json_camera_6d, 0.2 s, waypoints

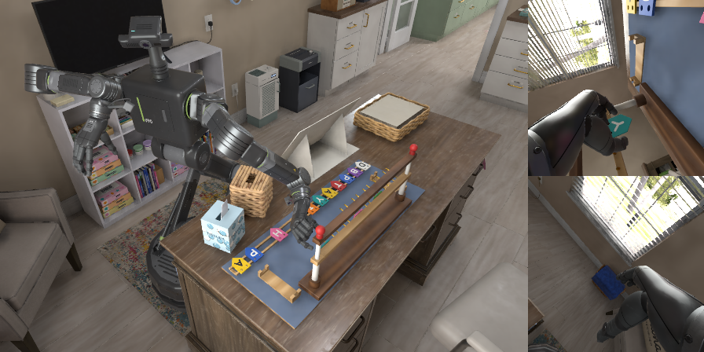R -505 -45 1178, 1 78 62, -43 57 -70, 96, tips 15 -12 123, 21 106 124, 4 106 125, -13 107 122, -28 104 102. L 167 210 1224, 65 73 -20, 69 -46 57, 30, tips 14 -16 124, 15 -78 125, 7 -44 68, -10 -41 60, -22 -40 54. Base. Camera 1838, -1 -78 -62
{"right": {"position": [-0.505, -0.045, 1.178], "rotation": [0.902, 0.263, -0.342, -0.432, 0.567, -0.702], "gripper": 0.096, "thumb": [0.015, -0.012, 0.123], "index": [0.021, 0.106, 0.124], "middle": [0.004, 0.106, 0.125], "ring": [-0.013, 0.107, 0.122], "little": [-0.028, 0.104, 0.102]}, "left": {"position": [0.167, 0.210, 1.224], "rotation": [-0.321, 0.507, 0.800, 0.686, -0.458, 0.565], "gripper": 0.030, "thumb": [0.014, -0.016, 0.124], "index": [0.015, -0.078, 0.125], "middle": [0.007, -0.044, 0.068], "ring": [-0.010, -0.041, 0.060], "little": [-0.022, -0.040, 0.054]}, "base": [0.000, 0.000, 0.000]}

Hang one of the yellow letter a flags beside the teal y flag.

{"right": {"position": [-0.505, -0.045, 1.178], "rotation": [0.902, 0.263, -0.342, -0.432, 0.565, -0.703], "gripper": 0.096, "thumb": [0.015, -0.012, 0.123], "index": [0.021, 0.106, 0.124], "middle": [0.004, 0.106, 0.125], "ring": [-0.013, 0.107, 0.122], "little": [-0.028, 0.104, 0.102]}, "left": {"position": [0.178, 0.183, 1.276], "rotation": [-0.436, 0.374, 0.819, 0.682, -0.456, 0.572], "gripper": 0.031, "thumb": [0.015, -0.016, 0.124], "index": [0.015, -0.078, 0.125], "middle": [0.007, -0.044, 0.074], "ring": [-0.010, -0.041, 0.064], "little": [-0.021, -0.039, 0.058]}, "base": [0.000, 0.000, 0.000]}
